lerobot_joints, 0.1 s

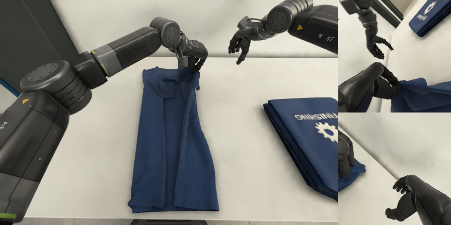R joints 117 43 -106 73 -94 50 -154, 694 -277 158, 10 2 -99, 98 15 10, 57, tips 15 10 124, 21 83 126, 4 83 125, -13 83 122, -28 86 109. L joints 97 6 -80 60 89 -48 -26, 653 -113 125, 30 -11 -95, -27 94 -19, 0, tips 16 -38 125, 21 -50 126, 7 -49 126, -12 -47 122, -28 -49 110. Torso joints 191. Base. Head 0 43. Camera 152 -2 467, 62 0 -79, 0 -100 0
{"right_j1.pos": 116.8, "right_j2.pos": 43.2, "right_j3.pos": -106.3, "right_j4.pos": 73.0, "right_j5.pos": -93.7, "right_j6.pos": 50.2, "right_j7.pos": -154.3, "right_grip.pos": 60, "right_thumb_x.pos": 14.7, "right_thumb_y.pos": 10.3, "right_thumb_z.pos": 124.3, "right_index_x.pos": 20.8, "right_index_y.pos": 82.7, "right_index_z.pos": 125.6, "right_middle_x.pos": 4.2, "right_middle_y.pos": 82.6, "right_middle_z.pos": 125.0, "right_ring_x.pos": -12.7, "right_ring_y.pos": 83.2, "right_ring_z.pos": 121.7, "right_little_x.pos": -27.7, "right_little_y.pos": 85.7, "right_little_z.pos": 109.0, "left_j1.pos": 97.1, "left_j2.pos": 6.4, "left_j3.pos": -80.1, "left_j4.pos": 59.9, "left_j5.pos": 89.3, "left_j6.pos": -47.8, "left_j7.pos": -26.4, "left_grip.pos": 0, "left_thumb_x.pos": 15.7, "left_thumb_y.pos": -37.6, "left_thumb_z.pos": 124.8, "left_index_x.pos": 21.3, "left_index_y.pos": -50.5, "left_index_z.pos": 125.7, "left_middle_x.pos": 6.6, "left_middle_y.pos": -49.2, "left_middle_z.pos": 126.2, "left_ring_x.pos": -12.5, "left_ring_y.pos": -47.3, "left_ring_z.pos": 121.5, "left_little_x.pos": -27.9, "left_little_y.pos": -48.9, "left_little_z.pos": 109.5, "t1.pos": 191.4, "forward.pos": 0.0, "left.pos": 0.0, "turn_left.pos": 0.0, "pan.pos": -0.1, "tilt.pos": 43.1}

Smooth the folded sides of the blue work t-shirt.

{"right_j1.pos": 116.9, "right_j2.pos": 43.6, "right_j3.pos": -106.4, "right_j4.pos": 73.2, "right_j5.pos": -93.8, "right_j6.pos": 50.4, "right_j7.pos": -154.0, "right_grip.pos": 60, "right_thumb_x.pos": 14.8, "right_thumb_y.pos": 10.4, "right_thumb_z.pos": 124.3, "right_index_x.pos": 20.7, "right_index_y.pos": 82.7, "right_index_z.pos": 125.6, "right_middle_x.pos": 3.7, "right_middle_y.pos": 82.7, "right_middle_z.pos": 124.7, "right_ring_x.pos": -13.0, "right_ring_y.pos": 83.8, "right_ring_z.pos": 121.1, "right_little_x.pos": -28.2, "right_little_y.pos": 84.8, "right_little_z.pos": 109.3, "left_j1.pos": 97.2, "left_j2.pos": 6.0, "left_j3.pos": -80.1, "left_j4.pos": 59.7, "left_j5.pos": 89.1, "left_j6.pos": -47.8, "left_j7.pos": -26.2, "left_grip.pos": 0, "left_thumb_x.pos": 19.2, "left_thumb_y.pos": -69.0, "left_thumb_z.pos": 109.5, "left_index_x.pos": 19.1, "left_index_y.pos": -31.7, "left_index_z.pos": 116.7, "left_middle_x.pos": 4.9, "left_middle_y.pos": -38.6, "left_middle_z.pos": 120.1, "left_ring_x.pos": -12.4, "left_ring_y.pos": -47.2, "left_ring_z.pos": 121.5, "left_little_x.pos": -27.8, "left_little_y.pos": -48.9, "left_little_z.pos": 109.5, "t1.pos": 191.4, "forward.pos": 0.0, "left.pos": -0.1, "turn_left.pos": 0.0, "pan.pos": -0.1, "tilt.pos": 43.2}
